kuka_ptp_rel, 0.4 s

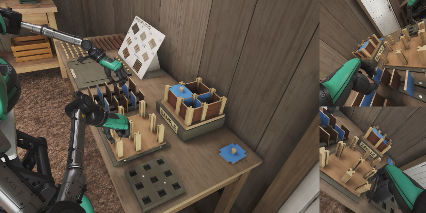R joints 29 48 -62 134 9 -85 67, 362 -95 121, 5 -2 -100, 100 6 5, 19, tips 15 23 125, 15 71 125, 6 43 74, -10 41 66, -21 39 59. L joints 43 72 -63 104 99 -27 -34, 481 231 133, 17 -19 -97, -67 70 -26, 18, tips 15 -30 124, 24 -63 125, 6 -64 125, -10 -40 66, -21 -39 60. Torso joints 362. Base. Camera 190 -638 703, 42 67 -61, 87 -48 6

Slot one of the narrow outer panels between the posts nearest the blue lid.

R: PTP_REL {A1 -0.63, A2 16.30, A3 3.30, A4 -0.71, A5 9.05, A6 27.26, A7 -12.39}
R: GRIP(19.3)
L: PTP_REL {A1 3.65, A2 -7.77, A3 -1.47, A4 -1.47, A5 -34.68, A6 -6.92, A7 41.04}
L: GRIP(18.6)
